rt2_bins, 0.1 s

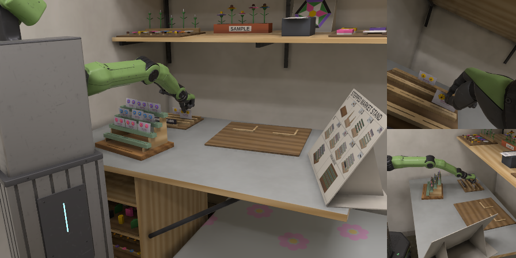R 344 -872 70, 29 -25 -92, 27 -90 33, 0, tips 21 44 123, 21 56 125, 6 34 78, -10 33 67. Base. Camera -1096 331 559, 72 -63 -30, -66 -75 -3

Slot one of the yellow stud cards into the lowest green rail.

0 128 128 127 128 128 128 255 128 128 128 128 128 128 128 128 128 128 128 128 128 128 128
